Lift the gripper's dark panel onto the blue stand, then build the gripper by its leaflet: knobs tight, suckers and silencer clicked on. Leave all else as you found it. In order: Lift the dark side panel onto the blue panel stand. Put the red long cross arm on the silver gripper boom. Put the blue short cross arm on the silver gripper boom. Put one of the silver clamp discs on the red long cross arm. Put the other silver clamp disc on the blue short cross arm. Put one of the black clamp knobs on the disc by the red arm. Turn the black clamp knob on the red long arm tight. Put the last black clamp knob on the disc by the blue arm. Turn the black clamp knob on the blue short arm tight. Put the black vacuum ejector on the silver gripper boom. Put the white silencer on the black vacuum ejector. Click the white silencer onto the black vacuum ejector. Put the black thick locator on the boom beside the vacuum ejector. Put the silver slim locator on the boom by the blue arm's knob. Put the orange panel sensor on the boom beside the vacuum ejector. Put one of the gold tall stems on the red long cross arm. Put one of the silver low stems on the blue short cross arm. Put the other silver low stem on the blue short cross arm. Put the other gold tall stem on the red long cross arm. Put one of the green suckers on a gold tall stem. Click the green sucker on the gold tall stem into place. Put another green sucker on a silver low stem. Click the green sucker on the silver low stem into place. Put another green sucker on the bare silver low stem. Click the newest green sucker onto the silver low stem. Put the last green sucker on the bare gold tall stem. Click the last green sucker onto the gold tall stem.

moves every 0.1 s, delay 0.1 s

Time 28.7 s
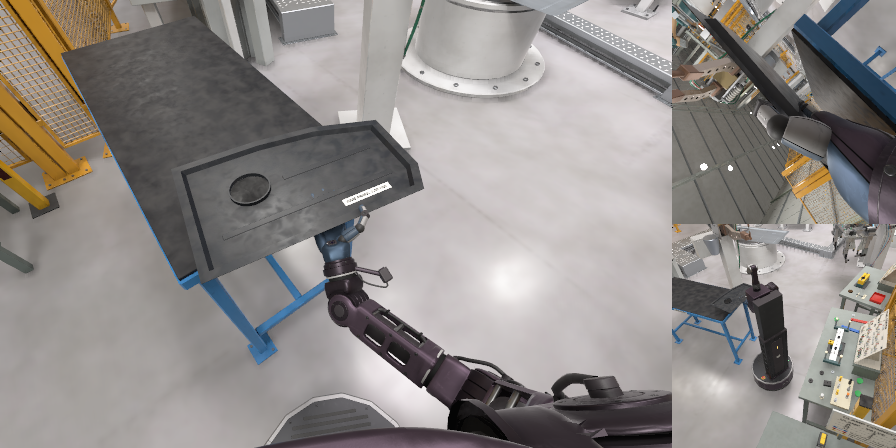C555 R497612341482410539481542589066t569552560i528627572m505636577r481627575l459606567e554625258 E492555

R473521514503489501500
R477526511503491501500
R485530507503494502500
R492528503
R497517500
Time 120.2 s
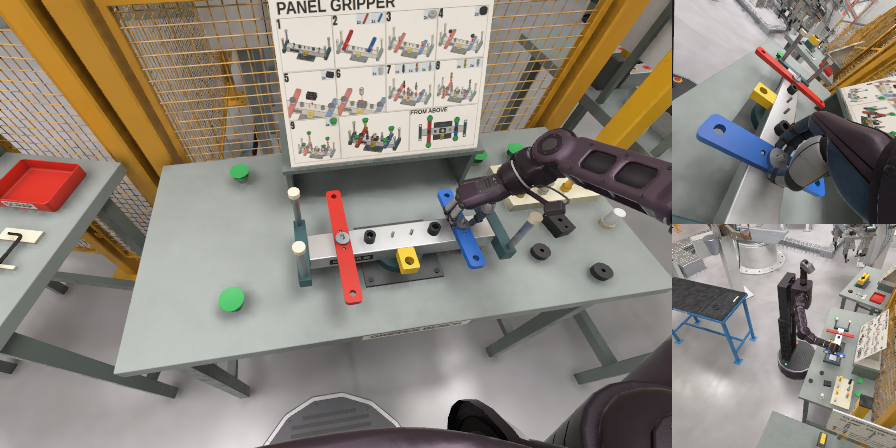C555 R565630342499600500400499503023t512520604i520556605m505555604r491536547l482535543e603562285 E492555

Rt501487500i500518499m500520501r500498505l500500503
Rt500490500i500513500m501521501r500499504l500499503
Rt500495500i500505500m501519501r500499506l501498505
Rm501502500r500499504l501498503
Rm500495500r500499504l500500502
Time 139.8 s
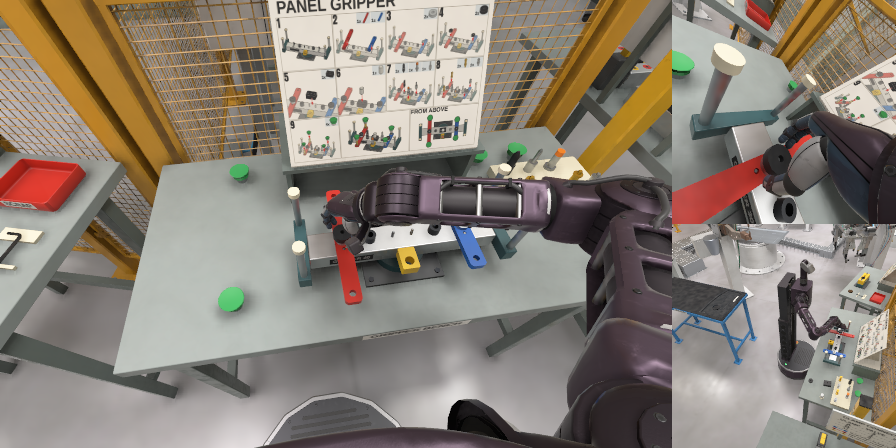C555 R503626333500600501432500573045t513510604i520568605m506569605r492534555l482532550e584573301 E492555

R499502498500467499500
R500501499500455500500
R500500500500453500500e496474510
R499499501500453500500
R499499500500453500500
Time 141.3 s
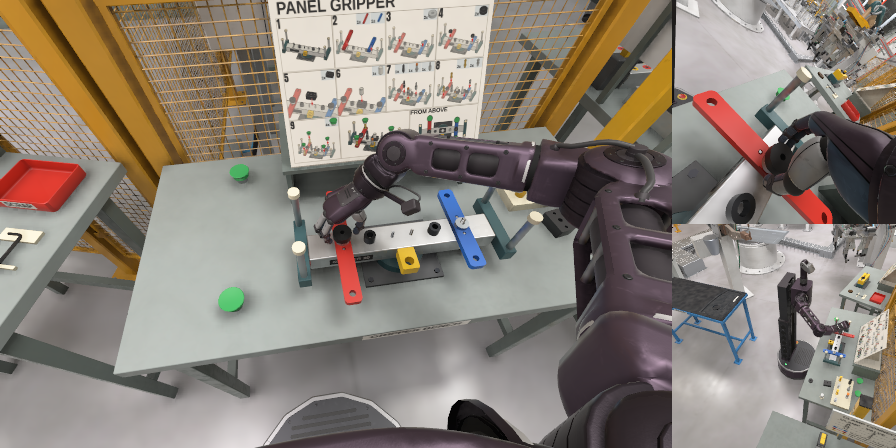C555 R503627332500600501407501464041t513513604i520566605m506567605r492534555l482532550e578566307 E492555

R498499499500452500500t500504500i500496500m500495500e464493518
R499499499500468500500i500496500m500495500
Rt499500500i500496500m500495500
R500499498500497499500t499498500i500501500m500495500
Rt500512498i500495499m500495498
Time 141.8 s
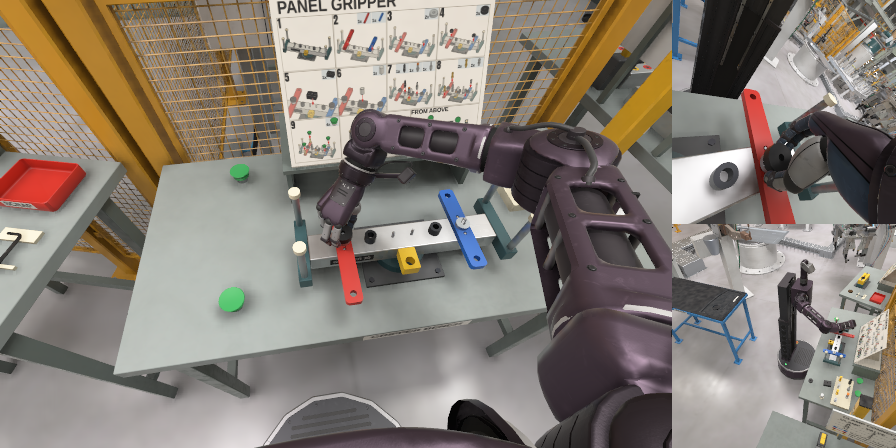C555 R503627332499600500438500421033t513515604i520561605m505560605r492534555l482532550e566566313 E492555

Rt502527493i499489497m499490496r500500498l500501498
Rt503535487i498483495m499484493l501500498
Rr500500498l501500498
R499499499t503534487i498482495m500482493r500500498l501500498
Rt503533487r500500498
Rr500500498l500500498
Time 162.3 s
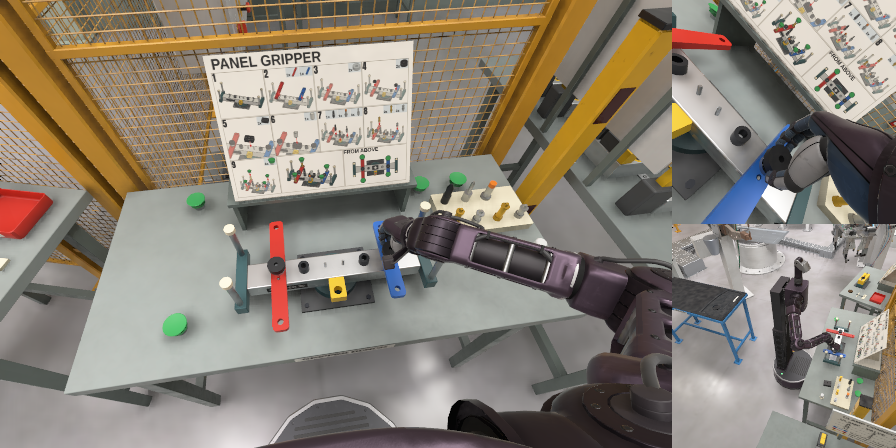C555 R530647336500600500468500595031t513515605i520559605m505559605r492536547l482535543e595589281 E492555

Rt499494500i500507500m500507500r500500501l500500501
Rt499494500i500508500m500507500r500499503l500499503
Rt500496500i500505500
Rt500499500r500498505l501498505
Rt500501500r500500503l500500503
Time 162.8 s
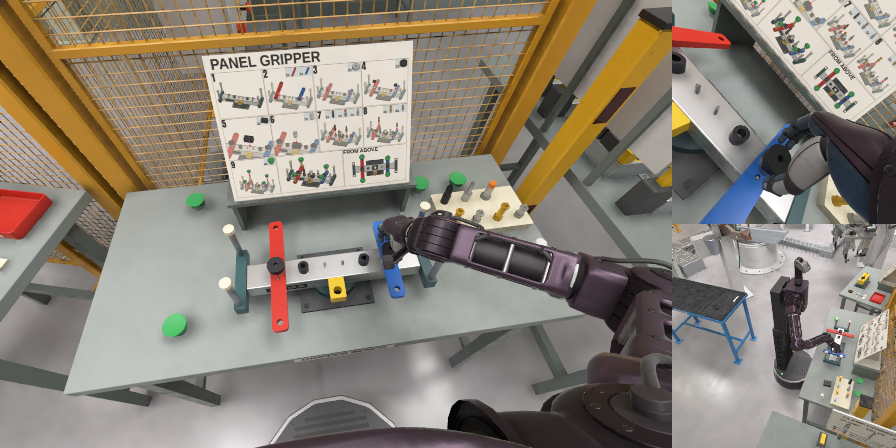C555 R530647336500600500468500595046t512509605i520568605m505568605r492535549l482534545e595589281 E492555

Rt500501500r500501503l500500503
R499500500500503500500r500500502
R499500500500512500500l501499502
R503500497500517500500
R513500490500513499500r500500501
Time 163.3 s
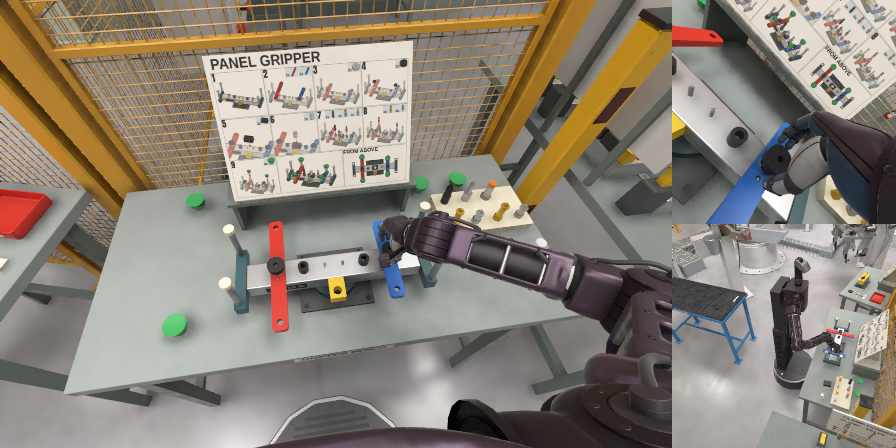C555 R530647336500600500474500596045t512510605i520568605m505568605r492535554l482533549e594590281 E492555

R522499485r500500501
R520500481500501500500
R512500479i499497500r500499501
R500500477500500500500i499494500
R488500478i499492500
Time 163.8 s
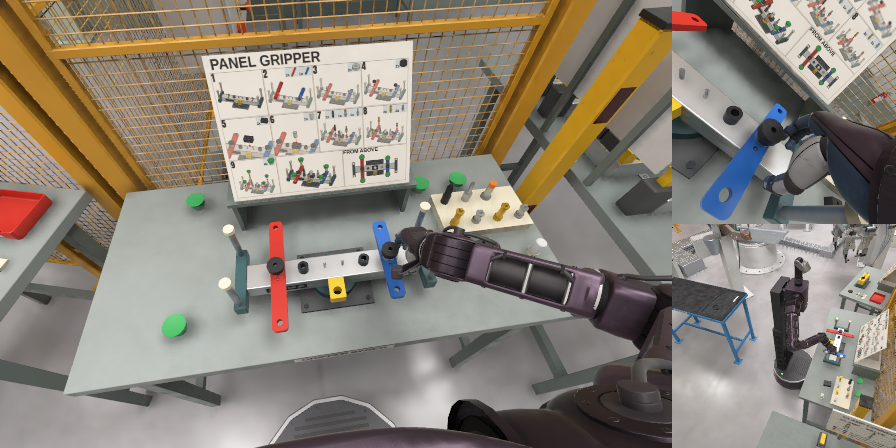C555 R538647329500600500486500599048t512510605i520574605m505568605r492534555l482533550e599588274 E492555

R471500482i501491500
R460500490i502494500
R463501504
R473503515i502503500m502507501
R488504523i501504500m502511502
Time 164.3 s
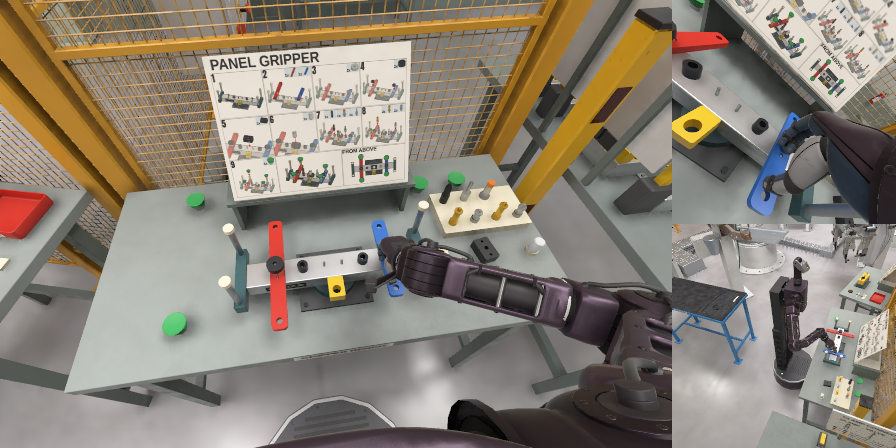C555 R526646325500600501486499599039t512510605i519564605m504559603r492534555l482533550e593595277 E492555

R502504524m502513503
R516503521m501512502
R525501515m500509502
R529500505
R527499496m499498500
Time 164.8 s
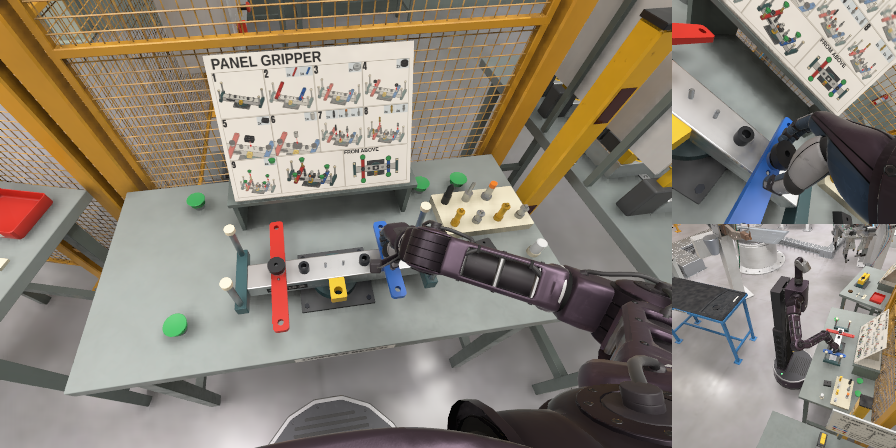C555 R530647333500600500485500599049t512510605i521569605m507574606r492534555l482533550e593594278 E492555

R521500487m499495499
R511500481i499494500m499494499
R500500478i499493500
R487500478i499492500
R471500483i501492500
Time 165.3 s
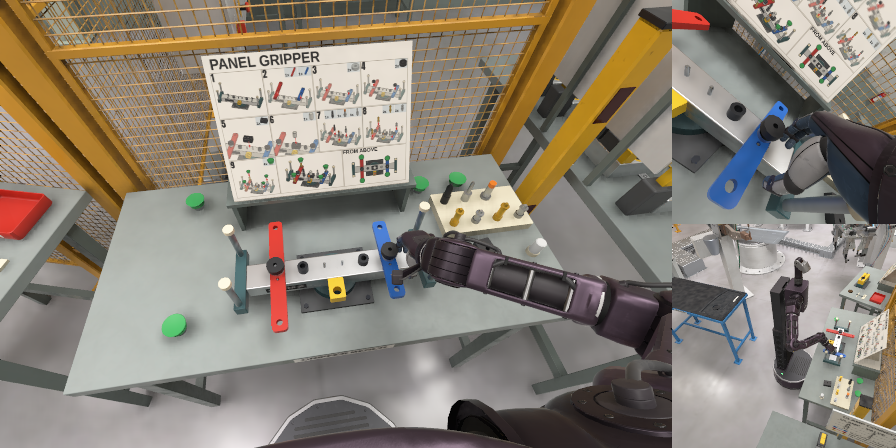C555 R537647327501600500486500599047t512510605i518571605m505569605r492534555l482533550e599589273 E492555

R460500491i502495500e479520512
R463501504i503502501
R472503515i501503501m502508502
R488504523i501504500m502511502
R502504524m502513503
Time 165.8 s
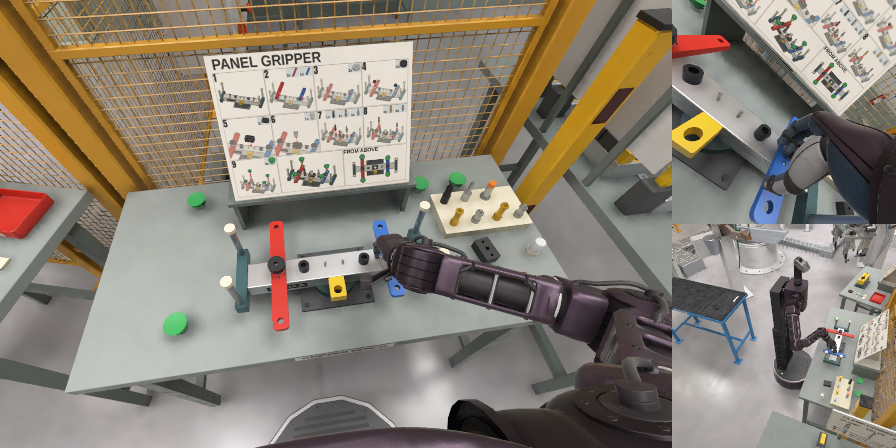C555 R525647327500600501486499599040t512510605i520565606m505560604r492534555l482533550e592596278 E492555

R516502521m501512502
R525501514i500501500
R529500505
R526500496m499498499
R520500488m499495499
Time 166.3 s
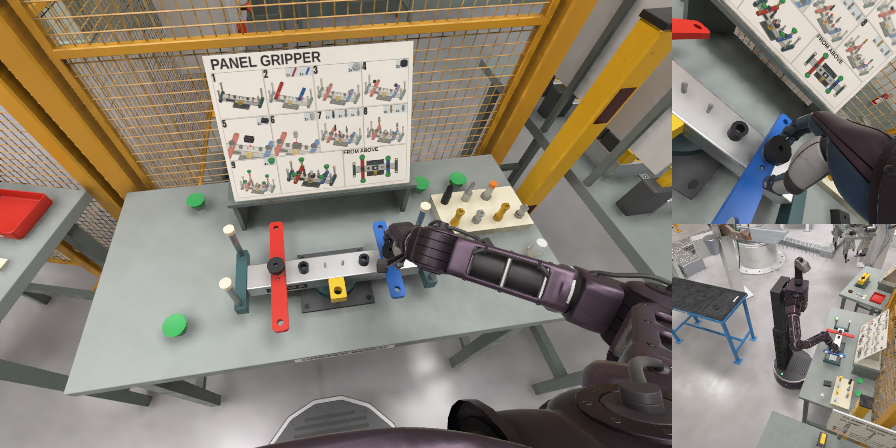C555 R533648333500600500485500599050t512510605i521572605m506574606r492534555l482533550e594592277 E492555

R511500481i498494500m499495499
R500500477i498493500
R488500478i499491500
R472500483i501491500
R461500491i502494500e479520512
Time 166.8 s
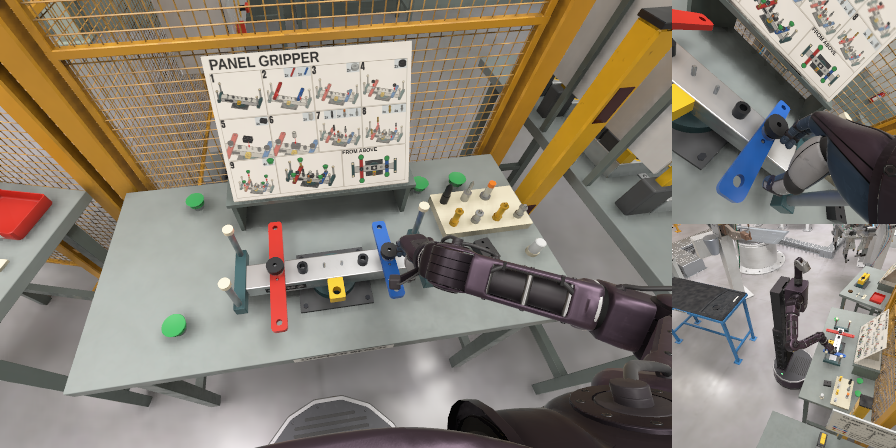C555 R536648325501600500486500599044t512510605i517566605m505569605r492534555l482533550e598590272 E492555

R463501503i502502500
R471503515i502504500m502506502
R487504523i501504500m502511503
R501504524i501504500m502513503
R516503521m501512502
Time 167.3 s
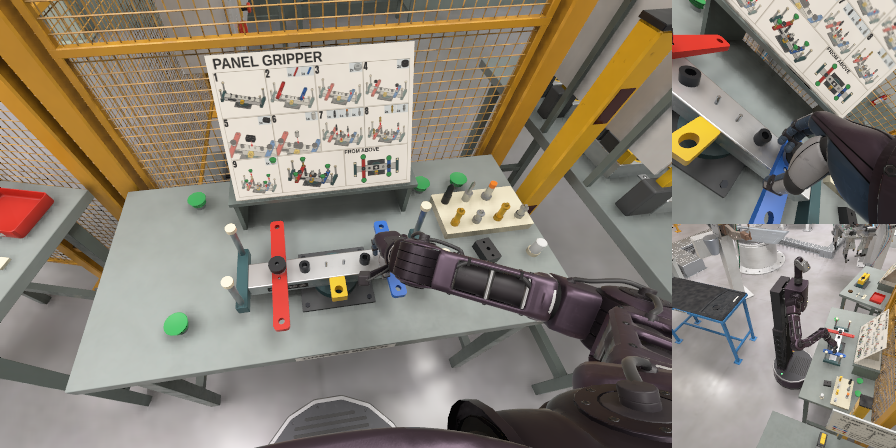C555 R525647329501600500485500599042t512510605i520566605m506564605r492534555l482533550e591597278 E492555

R525501515m500509501
R531500506
R528499497m499498500
R521500488m499495499
R511500480i499495500m499495499
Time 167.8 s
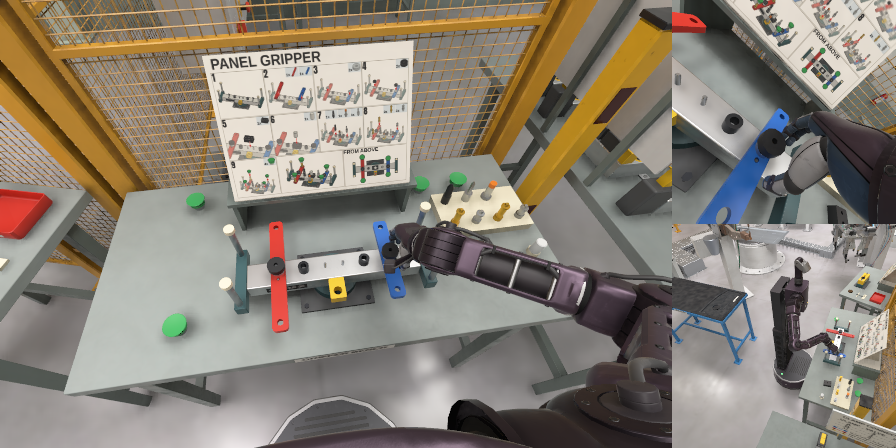C555 R536648332500600500485500599050t512510605i521572605m506573606r492534555l482533550e596591276 E492555

R499500476i499495501m499496500
R487500477i499495500
R471500482i500494500m500499500
R460500490e477522512
R462501505e475519517
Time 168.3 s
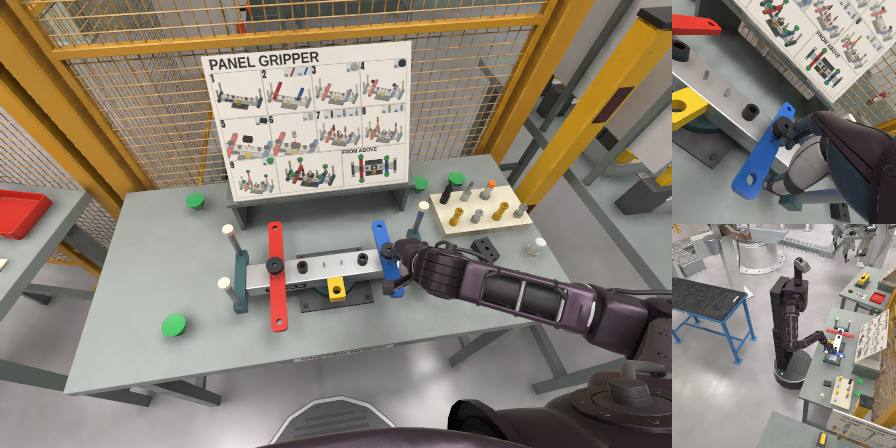C555 R532648323501600500486500599041t512510605i518564605m503564605r492534555l482533550e597592273 E492555

R471502517i501503500m502508501
R487504525m502511502
R501504527m502512503
R516502523i500501500m501510502
R522500517m500506501
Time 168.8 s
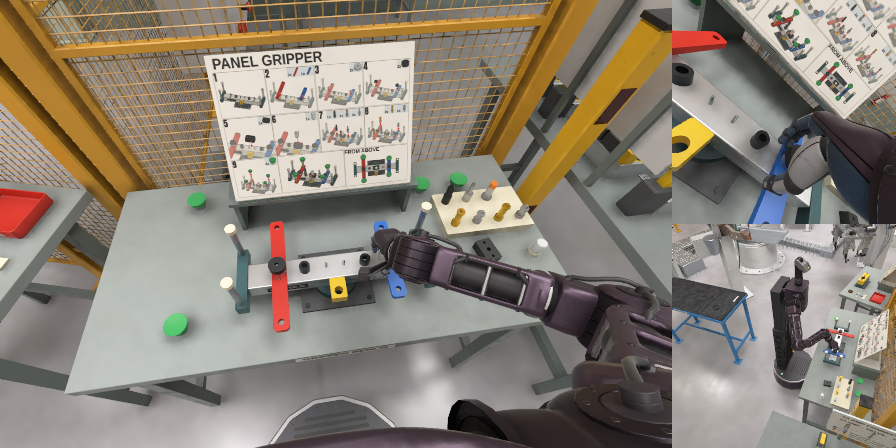C555 R525649331500600500485500599046t512510605i520567605m506570606r492534555l482533550e590597278 E492555

R514499512m499500500
R503499509m499496499
R497499506m499495499
hold
hold
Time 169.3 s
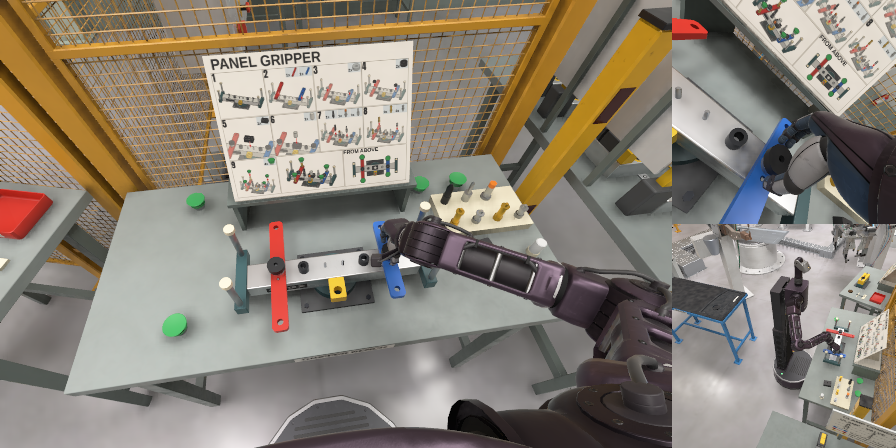C555 R530648336500600500485500599046t512510605i520567605m506570605r492534555l482533550e592594279 E492555

hold
R499501499500482500500
R498502500500463500500
R499501500500452500500
R499500500499451500500
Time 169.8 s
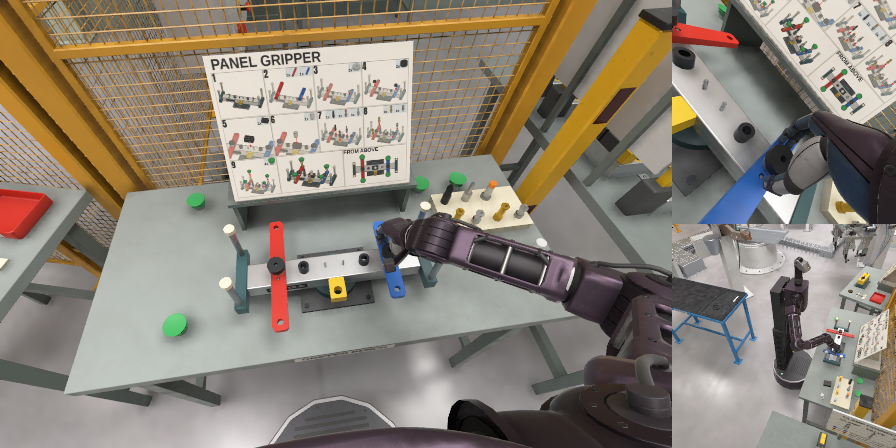C555 R529649336501600500456501590045t512510605i520567605m505568605r492534555l482533550e594591280 E492555

R499499499500452501500e505468519
R499499500500456501500
R501499501500457501500
R500499500500456500500
R499498500500464501500
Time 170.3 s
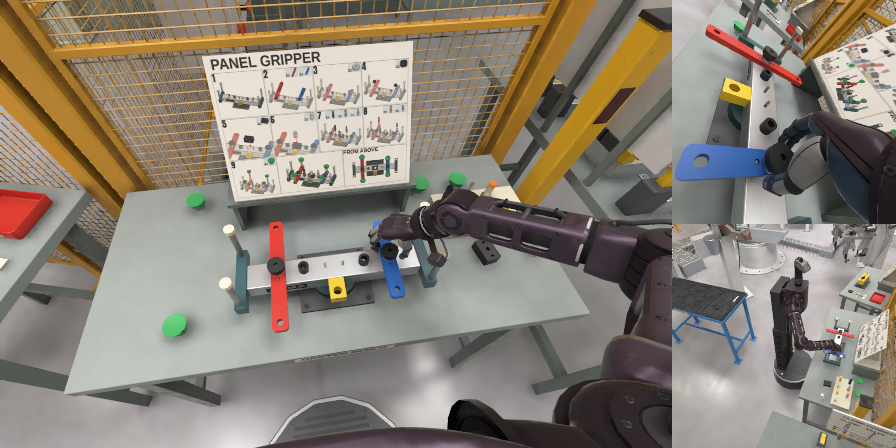C555 R530649336501600499406501534045t512510605i520567605m505568605r492534555l482533550e595579288 E492555

R497498499500481501500
hold
R499500499500499500500
hold
hold
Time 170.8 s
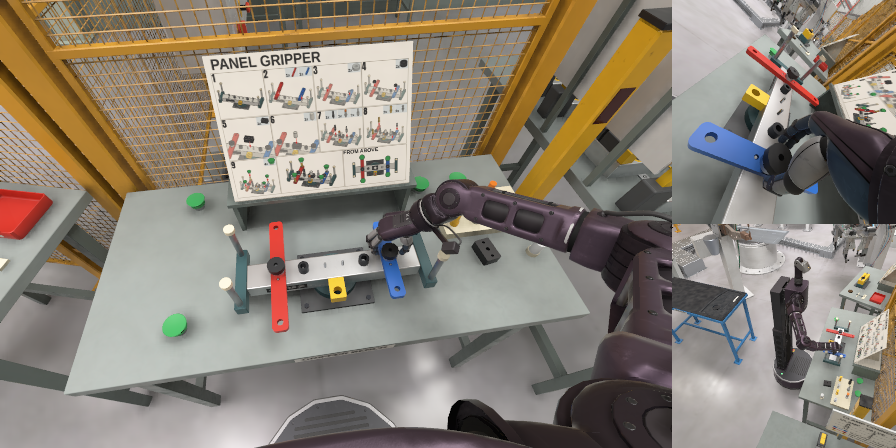C555 R529649336500600500400500510045t512510605i520567605m505568605r492534555l482533550e592579291 E492555

R499499499500482500500t500504500i500495500m500495500
R499499499500463500500
R499499499500452500500t500504500i500495500m500495500
R499500499500454500500t500505500i500495500m500495500e470502524
R499499499500469500500t500505500i500495500m500495500
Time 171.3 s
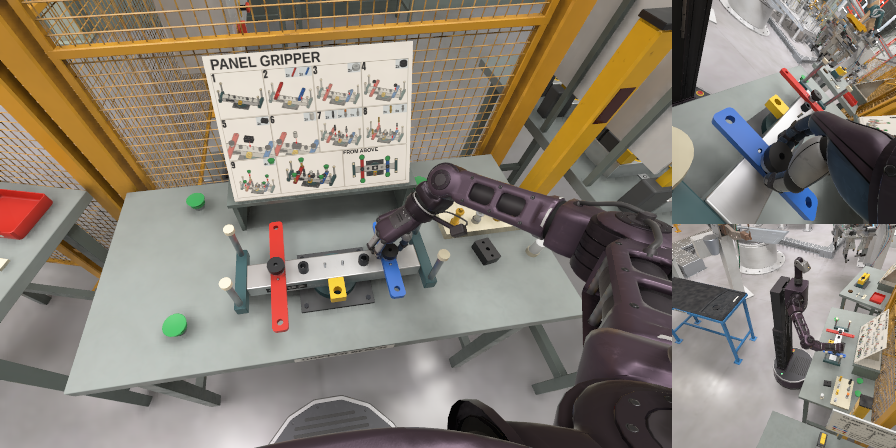C555 R529649336500600500404500471037t512514605i520563605m505564605r492534555l482533550e586581295 E492555

Rt500505500i500495500m500495500
Rt500500499i500501500m500495500
Rt501513497i500493498m500495498r500500499l500500499
Rt502527492i499487496m500489495r500500497l500500498
Rt503536486i498481494m500484492
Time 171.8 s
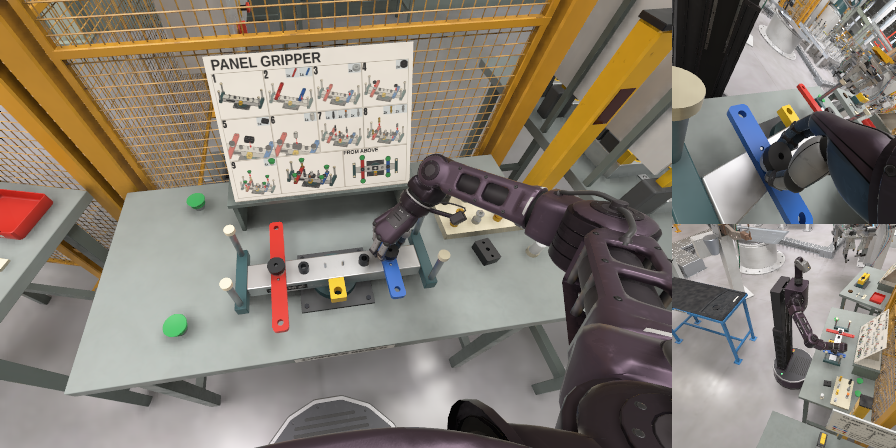C555 R529649336500600500416500446030t513517604i520560605m505559605r492534555l482533550e581581300 E492555

Rl501500498
Ri498481494r500500498l501500498
Rm499484494r500500498
Rr500500498l500500498
hold
R499499498500506500500r500500498l500500498
R499499499500518500500
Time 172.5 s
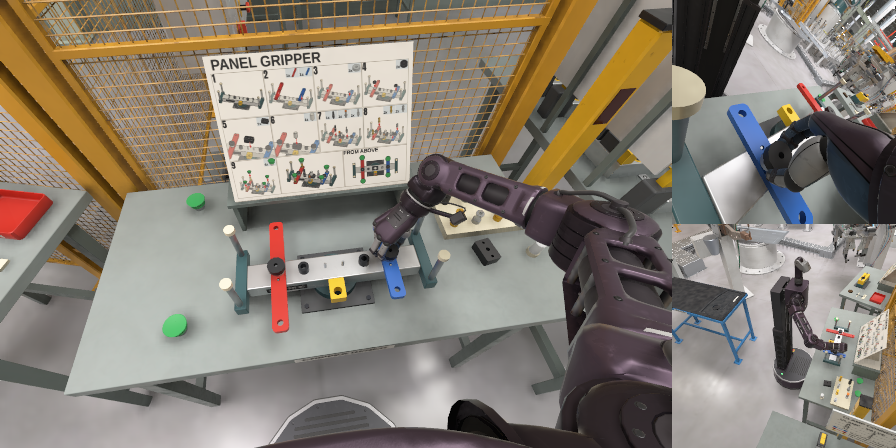C555 R530649336500600500415500447028t513519604i520560605m505558605r492534551l483533546e581581299 E492555

R499499500500528500500
R499499500500532500500t506534486r499501498l500501499
R499499501500533500500
R499499502501533500500
R499499502501534500500t511533486r500501499l500501499e518490488
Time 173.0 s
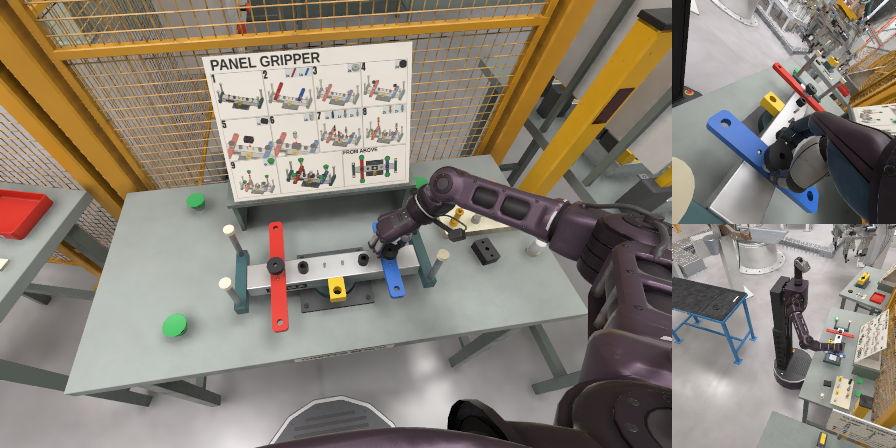C555 R529649336500600499401500486026t507519604i521559605m505558605r492534548l482533544e588581294 E492555

R499499502501534500500
R499499502500534500500t513534486i496482494r500501499
R499499502500534500500
R499499501500534499500t516534486m499484493r500501500l500501500
R500499501501534499500
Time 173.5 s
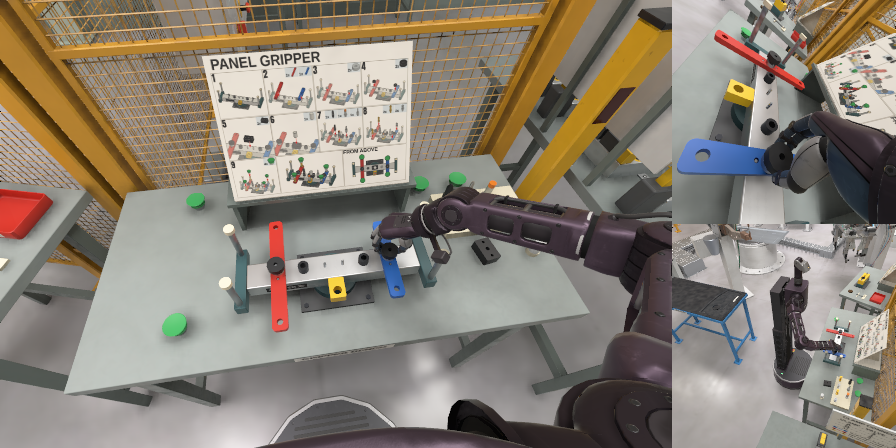C555 R530649336500600499409501541025t505520603i522558605m505557605r492535547l482534543e595577289 E492555

R500499501501534500500t519534485
R500499501501535500500
R500499502501528500500t522534485i495483494
R500498502501517500500
R500498502500507500500
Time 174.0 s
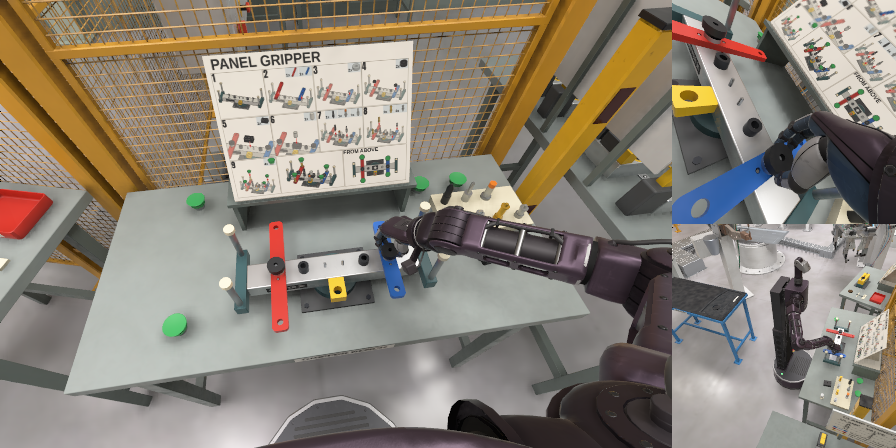C555 R530649336500600500441500581024t502520603i522557605m505557605r492536547l482535543e597583283 E492555

Rt524535484
R500499501
R500499501500504499500
R500499501500514499500i496482493
R500499501500524499500
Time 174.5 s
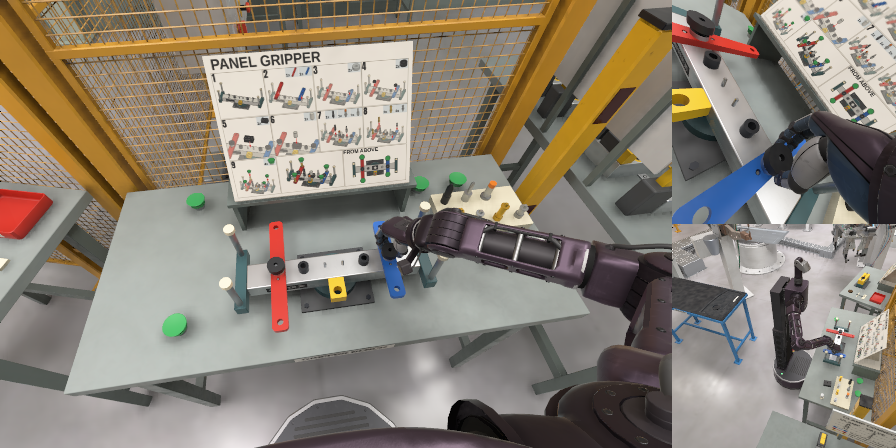C555 R530649336500600500446500584024t502520603i521557605m505557605r492536547l482535543e596584283 E492555

R500499501500522500500
R500499500
hold
Ri495481493
hold
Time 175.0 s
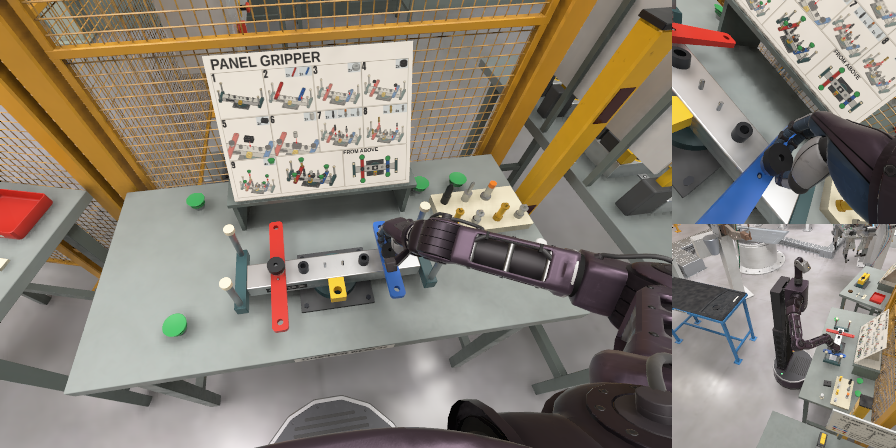C555 R530649336500600500465500594023t501521603i522556605m504557604r492536547l482535543e595587282 E492555

Rt514518496i496490497m500493497
R495498498t496499500i501499500m500505502
Rt495497500i502501500m500509503
Rt496495499i502503500m500510502
Rt502489500i500510500m500513501r500500501l500500501
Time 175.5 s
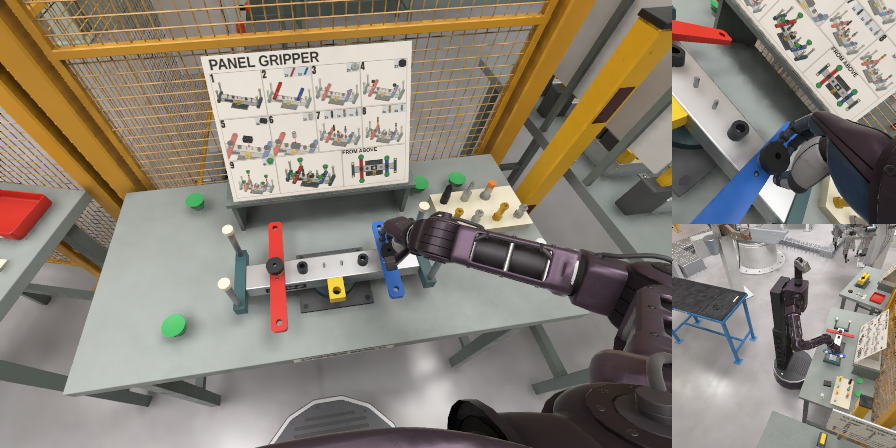C555 R530649337500600500466500594025t502519603i522558605m504555604r492536547l482535543e594587282 E492555

Rt508483500i499516500m501515500r500499504l500498504
Rt511486501i498511500m501511500r500499503l500499503
Rt508495501i498505500m501506500r500499505l501498504
Ri498501500r500500503l501499503
Rt501503500r500500503
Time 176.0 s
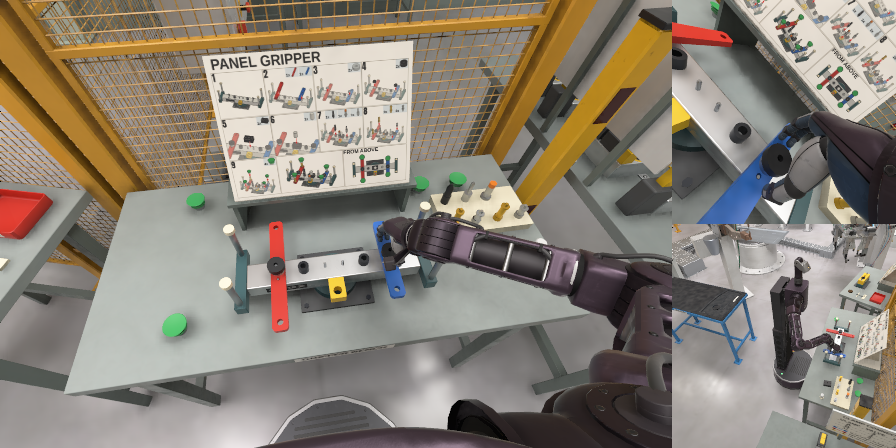C555 R530649336500600500467500594057t511502604i521573605m505572605r492535551l482534546e595587282 E492555

Rt501502500
Rr500500501l500500501
Rr500500501l500500501
Rl500500501
R499499499r500499501
hold
R499487500
R500466500500501499500
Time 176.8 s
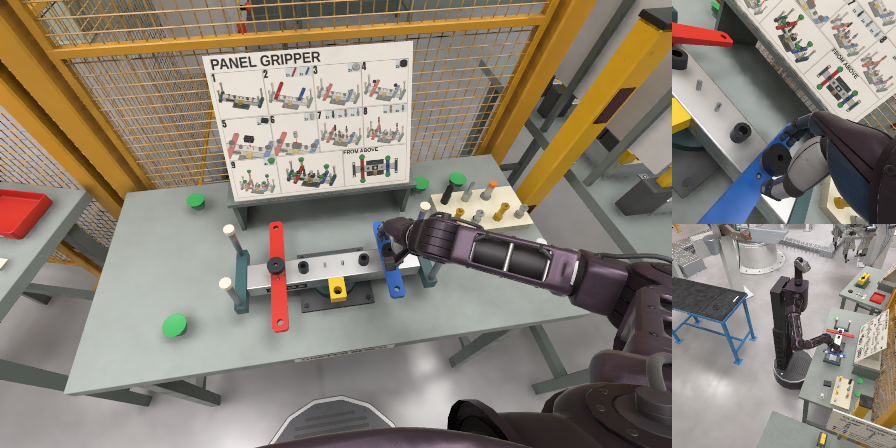C555 R530649336500600500467500594055t512505604i520573605m505573605r492534555l482533550e595587282 E492555

R505450501500504499500
R511446501499509500500
R518454502499514501500
R524466503498518501500
R527480504498520501500
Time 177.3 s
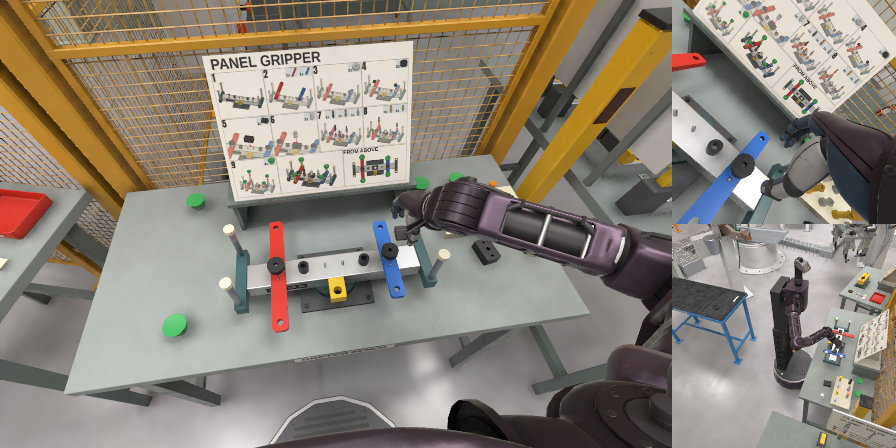C555 R536627337499600499480501598055t513505604i520573605m505573605r492534555l482533550e599579282 E492555

R527489505498520501500
R527496504499520501500
R527500504499521501500
R528503504499521501500
R528505504499521501500
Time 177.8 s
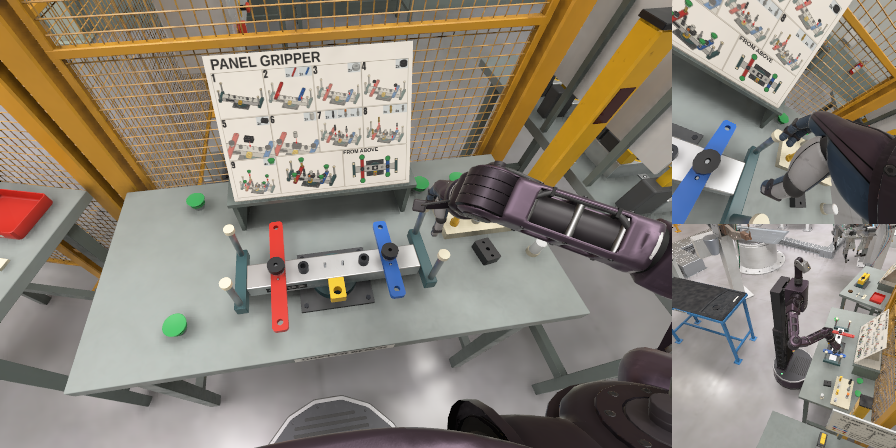C555 R548623339497600497511503599055t513505604i520573605m505573605r492534555l482533550e603574279 E492555

R528507504499520501500
R527509504499520502500
R527509504499520502500
R527509504500520501500e503496497
R528509503500520501500
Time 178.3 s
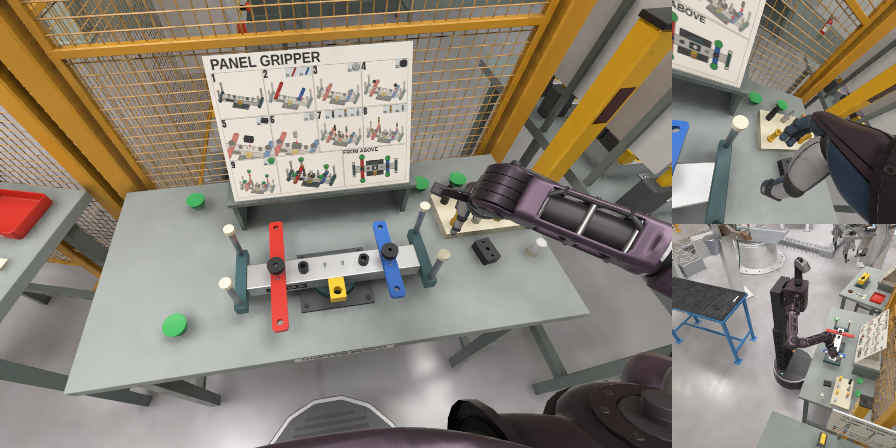C555 R563627342492600497547506588055t513505604i520573605m505573605r492534555l482533550e605573276 E492555

R528510503500520501500
R527511503500520502500
R527512503500521502500
R527514503500521502500
R527516504501520501500
